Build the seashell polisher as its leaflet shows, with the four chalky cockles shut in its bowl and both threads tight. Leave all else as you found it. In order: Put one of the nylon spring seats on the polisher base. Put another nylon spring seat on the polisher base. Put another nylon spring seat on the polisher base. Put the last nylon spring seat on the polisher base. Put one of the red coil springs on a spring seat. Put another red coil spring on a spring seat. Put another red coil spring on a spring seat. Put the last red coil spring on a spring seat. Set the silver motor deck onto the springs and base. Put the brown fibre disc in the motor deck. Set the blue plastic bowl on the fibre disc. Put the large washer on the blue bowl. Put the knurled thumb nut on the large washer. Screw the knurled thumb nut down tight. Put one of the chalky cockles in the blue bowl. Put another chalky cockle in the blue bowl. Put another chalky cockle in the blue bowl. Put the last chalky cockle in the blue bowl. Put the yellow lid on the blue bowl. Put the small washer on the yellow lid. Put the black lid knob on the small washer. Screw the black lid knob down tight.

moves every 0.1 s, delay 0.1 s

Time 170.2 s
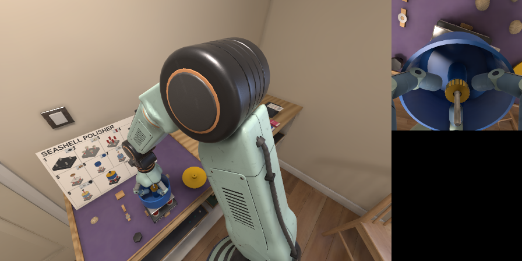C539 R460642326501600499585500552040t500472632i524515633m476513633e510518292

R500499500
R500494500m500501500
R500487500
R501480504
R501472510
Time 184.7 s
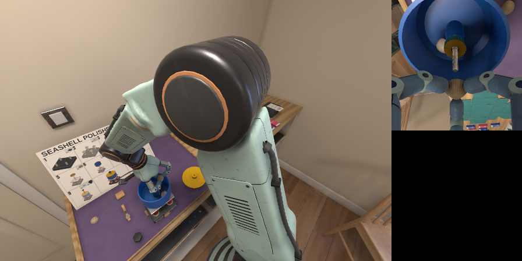C539 R467632331528594519494481598022t500480632i516509632m483510633e509517288

R500519500
R501510500
hold
R500500500
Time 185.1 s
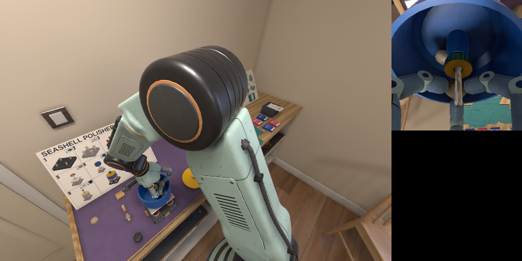C539 R468639331529594519493482598022t500480632i516509632m483510633e504520291

Rm504496497
Rt500502499i497499499m503497498
Rt500501499i499500499m501499499
Rt500499500i501501500m499501500
R500499500t500497500i503502500m497502500
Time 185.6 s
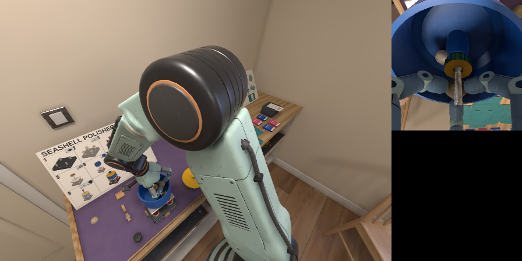C539 R467639331529594519493482598023t500480632i516509632m483509633e504520291

Rt500494500i505503500m495503500
Rt500493500i507504500m494504500
hold
Rt500498500
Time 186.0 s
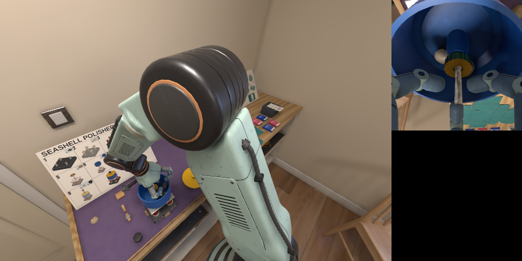C539 R467639331529594519493482598030t500476632i519511632m480511633e504520291

hold
hold
hold
hold
